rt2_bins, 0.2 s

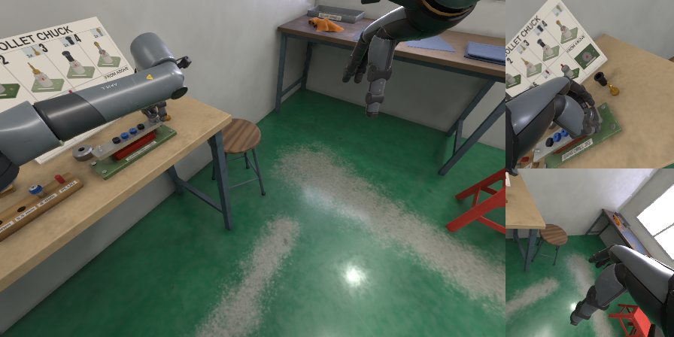R 499 -157 271, 0 0 -100, 100 0 0, 96, tips 17 -13 122, 29 106 123, 6 107 125, -18 107 121. L 691 337 79, 1 0 -100, -52 -86 0, 34, tips 17 -23 124, 26 -72 125, 6 -74 126, -13 -40 67. Base. Camera 130 7 454, 69 4 -73, 7 -100 0

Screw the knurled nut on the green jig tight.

0 128 127 127 128 128 128 0 128 128 128 128 128 128 128 128 128 128 128 128 132 147 128 128 128 128 173 128 128 128 128 128 128 128 128 128 128 128 128 128 128 127
